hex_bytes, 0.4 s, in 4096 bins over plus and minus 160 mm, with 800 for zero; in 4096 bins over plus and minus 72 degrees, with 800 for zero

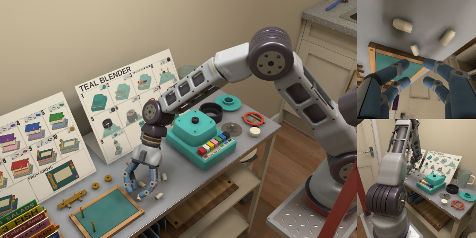R -105 865 702, -24 82 -52, 93 3 -37, 24, tips 19 -20 147, 18 20 147, -18 20 146, -18 -20 147. Base. Camera 924, 2 63 77, 100 -2 0

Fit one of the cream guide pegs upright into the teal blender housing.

8067CB83B8007D485FD0C800800800800800800800800800800800800800800800
